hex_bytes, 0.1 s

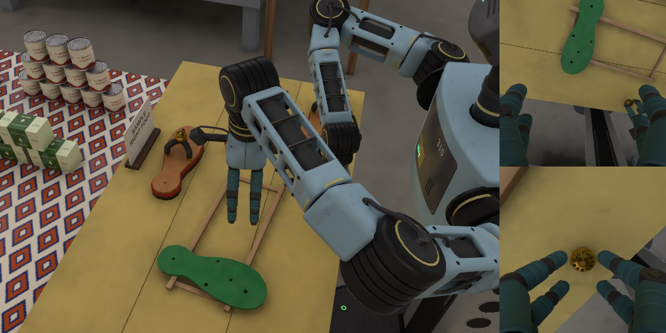R 206 911 725, 0 100 0, 91 0 41, 30, tips 19 -23 131, 19 23 131, -19 23 131, -19 -23 131. L 9 635 543, 0 100 0, 8 0 100, 112, tips 19 66 131, 19 -66 131, -19 -66 131, -19 66 131. Base. Camera 957, 2 73 68, 100 -2 0

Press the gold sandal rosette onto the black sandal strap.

803805864800800800BA1800800800800800800800800800800800800800800800800800800000800800800800800800800800800800800800800800800
